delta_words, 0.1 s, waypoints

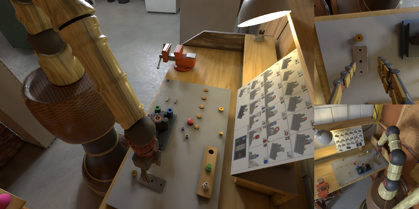R -76 655 254, 0 100 1, 39 -1 92, 60. Base. Camera 1522, -6 74 67, 100 8 0

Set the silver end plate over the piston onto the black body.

R left 2 down 20 near 20 tipnear 1 B500500500
